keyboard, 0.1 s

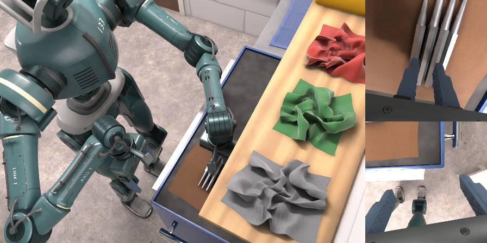R -214 900 367, 20 97 -12, -33 -5 -94, 90. L 3 988 439, 0 100 0, -87 0 50, 21. Base. Camera 1417, -10 86 50, 99 12 0

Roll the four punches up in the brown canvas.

R> d2 f1 w1 q3 j1 x8 L> r4
